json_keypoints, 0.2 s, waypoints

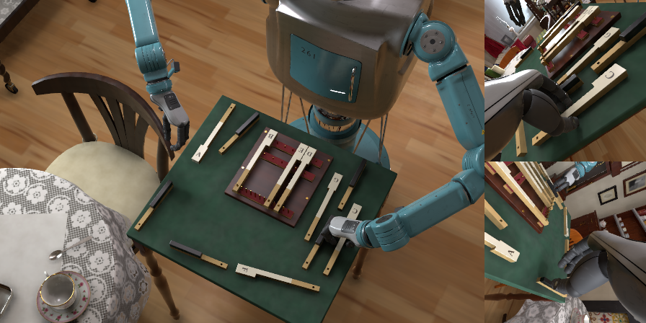R 481 -262 923, 40 -2 -91, 32 94 12, 22, tips 15 28 125, 21 65 126, 4 65 125. L 478 233 818, 0 0 -100, -3 100 0, 21, tips 15 -29 124, 21 -65 125, 4 -65 125. Base. Camera 1136 395 2406, -40 -27 -87, -50 87 -4
{"right": {"points": [432.0, -259.4, 1032.9, 473.9, -282.0, 920.8, 487.2, -242.4, 925.6], "thumb": [15.2, 28.3, 124.5], "index": [21.1, 65.5, 125.5], "middle": [3.7, 65.2, 125.0]}, "left": {"points": [478.0, 233.3, 938.3, 477.2, 253.9, 818.3, 478.7, 212.6, 818.3], "thumb": [15.4, -28.6, 124.2], "index": [21.1, -64.7, 125.0], "middle": [4.2, -65.1, 125.3]}, "base": [0.0, 0.0, 0.000]}

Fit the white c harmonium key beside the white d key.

{"right": {"points": [432.1, -259.3, 1033.0, 474.2, -281.2, 920.9, 487.0, -243.0, 925.6], "thumb": [15.4, 29.2, 124.2], "index": [21.0, 65.8, 124.8]}, "left": {"points": [477.5, 233.2, 938.4, 477.4, 246.2, 818.4, 478.4, 220.1, 818.4], "thumb": [15.4, -36.6, 124.2], "index": [21.1, -56.7, 125.0], "middle": [4.2, -58.1, 125.3]}, "base": [-0.1, 0.6, 0.000]}
